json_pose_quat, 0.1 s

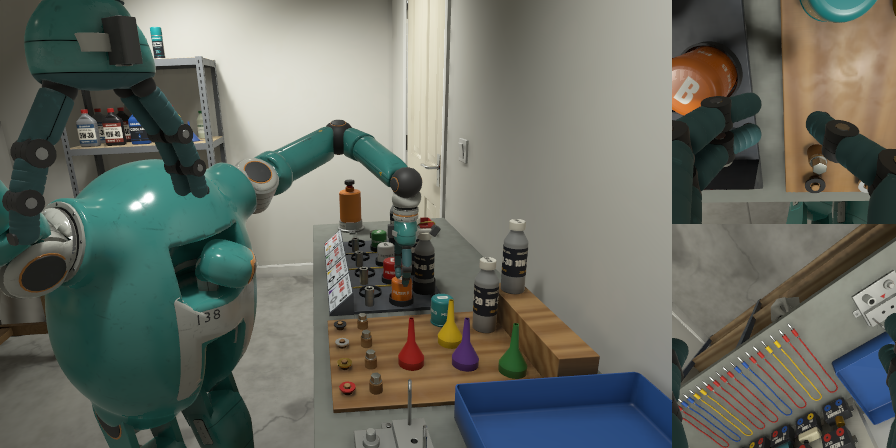R 388 -327 492, 0 0 -100, 0 100 0, 126, tips 0 -75 146, 12 74 147, -12 74 147. L 337 414 120, -2 -1 -100, 48 -88 0, 30, tips 0 24 146, 12 -23 147, -12 -23 147. Base. Camera 724 -546 572, -49 82 -29, 86 50 -4
{"right": {"position": [0.388, -0.327, 0.492], "rotation": [0.000, 0.000, -1.000, -0.001], "gripper": 0.126, "thumb": [0.000, -0.075, 0.146], "index": [0.012, 0.074, 0.147], "middle": [-0.012, 0.074, 0.147]}, "left": {"position": [0.337, 0.414, 0.120], "rotation": [0.000, 0.968, 0.249, -0.010], "gripper": 0.030, "thumb": [0.000, 0.024, 0.146], "index": [0.012, -0.023, 0.147], "middle": [-0.012, -0.023, 0.147]}, "base": [0.000, 0.000, 0.000]}

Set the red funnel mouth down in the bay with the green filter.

{"right": {"position": [0.388, -0.327, 0.493]}, "left": {"position": [0.362, 0.365, 0.131], "rotation": [-0.001, 0.968, 0.249, -0.008], "gripper": 0.027, "thumb": [0.000, 0.022, 0.145], "index": [0.012, -0.021, 0.146], "middle": [-0.012, -0.021, 0.146]}}
